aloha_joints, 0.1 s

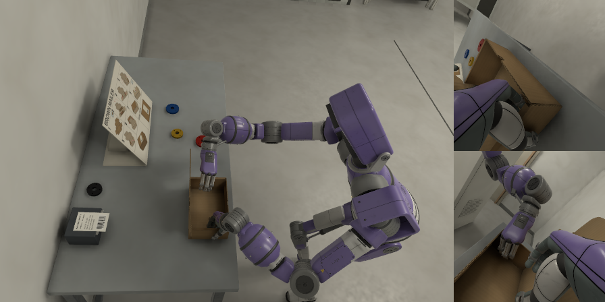R joints 87 21 -31 68 86 -85 -67, 611 -70 920, 13 25 -96, -3 97 25, 41, tips 15 19 124, 21 75 125, 4 75 125, -13 76 122. L joints 78 28 -47 91 57 -78 -58, 577 96 814, 37 25 -89, 2 96 28, 15, tips 14 -33 124, 21 -64 125, 4 -63 124, -12 -60 121. Torso joints 374. Base. Camera 684 690 2054, -11 -63 -77, -99 4 11
[1.361, 0.495, -0.825, 1.597, 0.993, -1.368, -1.004, 0.16, 0.014, -0.033, 0.124, 0.021, -0.064, 0.125, 0.004, -0.063, 0.124, -0.012, -0.060, 0.121, 1.520, 0.373, -0.538, 1.186, 1.494, -1.486, -1.164, 0.43, 0.015, 0.019, 0.124, 0.021, 0.075, 0.125, 0.004, 0.075, 0.125, -0.013, 0.076, 0.122, 0.374, 0.000, 0.000, 0.000]

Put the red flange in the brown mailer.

[1.305, 0.539, -0.714, 1.624, 1.117, -1.294, -1.009, 0.25, 0.015, -0.026, 0.124, 0.021, -0.068, 0.125, 0.004, -0.067, 0.125, -0.012, -0.068, 0.121, 1.539, 0.471, -0.573, 1.285, 1.426, -1.552, -1.148, 0.43, 0.015, 0.019, 0.124, 0.021, 0.075, 0.125, 0.004, 0.075, 0.125, -0.013, 0.076, 0.122, 0.374, 0.000, 0.000, 0.000]
